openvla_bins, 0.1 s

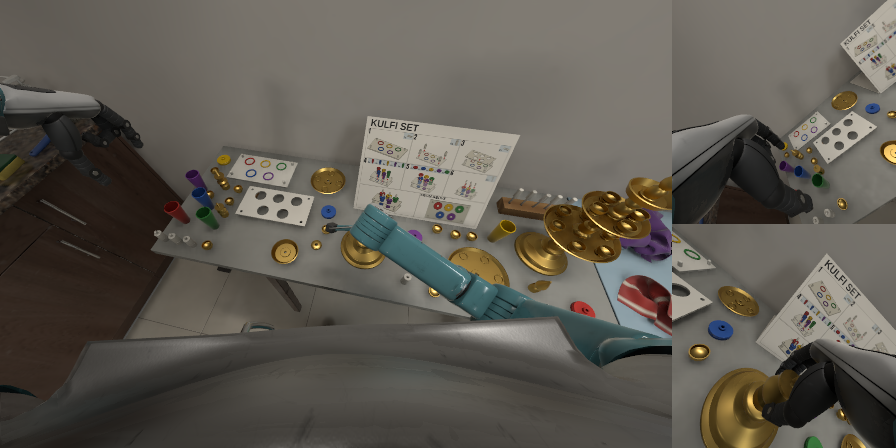R 91 21 639, -1 52 85, 35 -80 49, 38, tips 16 19 125, 24 72 126, 6 72 126. L -368 -112 381, 0 52 85, -15 84 -51, 50, tips 15 -2 125, 15 -91 126, 6 -43 74. Base. Head -3 59. Camera 662, 0 -52 -85

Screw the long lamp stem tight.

128 128 128 128 141 149 63 128 128 128 128 128 128 128 128 128 128 128 128 128 128 128 133 128 128 128 128 128 128 128 128 128 128 128 128 128 128
